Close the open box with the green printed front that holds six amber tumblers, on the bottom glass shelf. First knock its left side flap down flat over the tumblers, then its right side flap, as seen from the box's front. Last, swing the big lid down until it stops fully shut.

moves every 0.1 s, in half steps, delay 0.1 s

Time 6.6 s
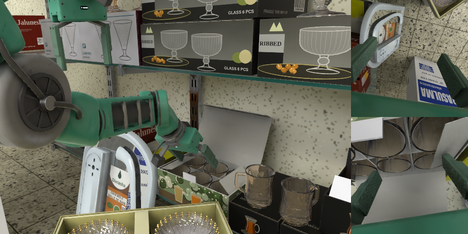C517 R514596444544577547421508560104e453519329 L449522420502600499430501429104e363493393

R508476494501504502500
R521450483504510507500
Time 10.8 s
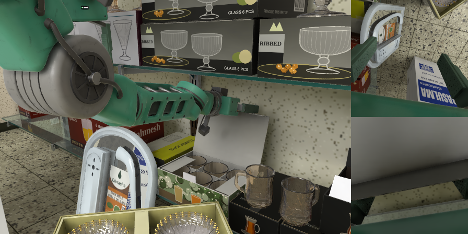C517 R546561466565527571427500568104e463515343 L449522420502600499430501429104e363493393

R442496440489500509500
R445498438486500513500
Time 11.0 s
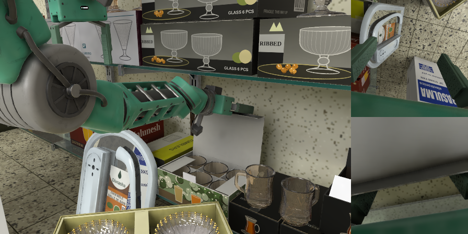C517 R542560462565530570427500568104e459517336 L449522420502600499430501429104e363493393

R444500440483500516500
R446506441480500517500
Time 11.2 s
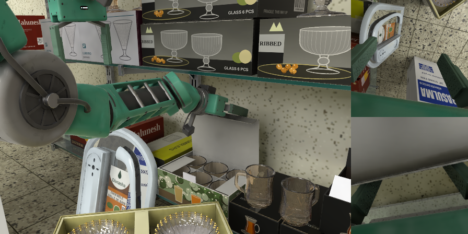C517 R535560454563538568427500568104e455518330 L448522420502600499430501429104e363493393

R444516440477500521500
R443532438474500524500
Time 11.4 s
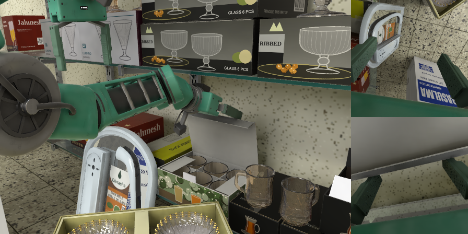C517 R530561449561546565427500568104e452518324 L449522420502600499430501429104e363493393

R441544439471500527500
R444560440469500528500
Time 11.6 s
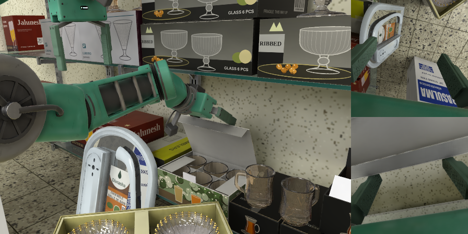C517 R524564443556556561427500568104e450518320 L449522420502600499430501429104e363493393

R451568446471500527500
R459578455474500524500
